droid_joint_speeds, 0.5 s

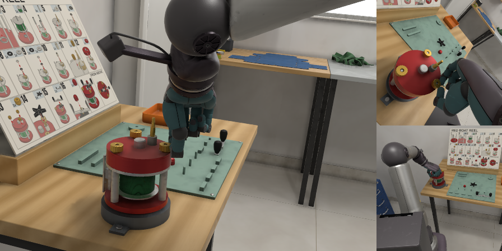R joints -19 27 -17 86 -30 75 106, 541 -59 101, -2 0 -100, -5 -100 0, 0, tips 15 38 102, 19 56 105, 7 43 69, -10 40 62, -21 40 56. Torso joints 520. Base. Camera 588 554 339, -10 -95 -29, -99 8 8

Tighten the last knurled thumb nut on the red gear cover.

[-0.02, -0.03, 0.00, 0.04, -0.01, 0.00, 0.02, 1.00, 0.001, 0.004, -0.001, 0.000, -0.004, 0.003, 0.000, 0.000, -0.007, 0.000, 0.001, -0.006, -0.001, 0.003, -0.009, 0.000, 0.001, 0.000, 0.000]
